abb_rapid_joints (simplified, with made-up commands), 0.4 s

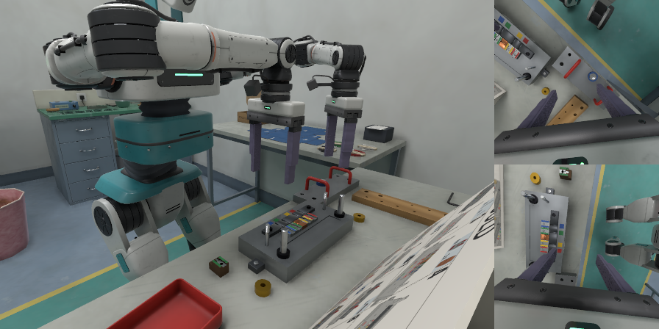R joints 94 15 -90 97 -86 91 4, 414 -9 126, -1 0 -100, -98 21 1, 96. L joints 105 38 -106 91 102 -82 -91, 505 196 128, 0 -1 -100, -63 78 -1, 96. Torso joints 315. Base. Camera 699 -529 344, -53 78 -32, 82 57 1
T_ROB_R: MoveAbsJ [94.0,14.9,-90.0,96.7,-85.6,90.8,3.8], v10, fine, tool0;
T_ROB_R: g_MoveTo 95.8;
T_ROB_L: MoveAbsJ [104.9,37.8,-106.4,90.7,101.9,-82.3,-90.6], v10, fine, tool0;
T_ROB_L: g_MoveTo 96.4;
Set_torso [314.9];
Set_base [0.0,0.0,0.0];

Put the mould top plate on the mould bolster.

T_ROB_R: MoveAbsJ [91.6,-3.5,-91.5,72.7,-87.9,88.8,-2.0], v300, fine, tool0;
T_ROB_L: MoveAbsJ [104.8,48.7,-110.5,90.5,99.8,-80.7,-76.1], v300, fine, tool0;
